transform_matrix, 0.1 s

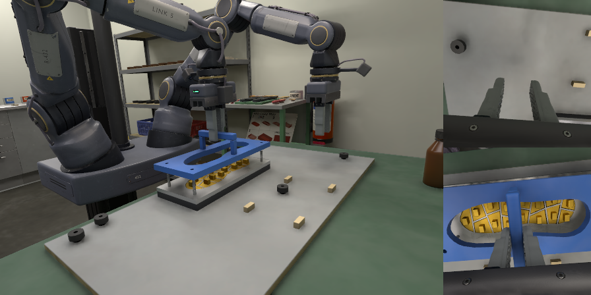R 414 2 131, 0 0 -100, 1 100 0, 14. L 590 216 118, 0 0 -100, 0 -100 0, 33. Base. Camera 831 -477 266, -62 74 -25, 77 63 -6
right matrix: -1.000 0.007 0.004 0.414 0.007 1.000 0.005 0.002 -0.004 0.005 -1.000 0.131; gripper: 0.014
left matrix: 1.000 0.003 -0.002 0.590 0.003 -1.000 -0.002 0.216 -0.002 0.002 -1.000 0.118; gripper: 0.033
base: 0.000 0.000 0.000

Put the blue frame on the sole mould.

right matrix: -1.000 -0.002 0.003 0.415 -0.002 1.000 0.004 0.001 -0.003 0.004 -1.000 0.131; gripper: 0.000
left matrix: 1.000 0.002 -0.001 0.590 0.002 -1.000 -0.002 0.216 -0.001 0.002 -1.000 0.118
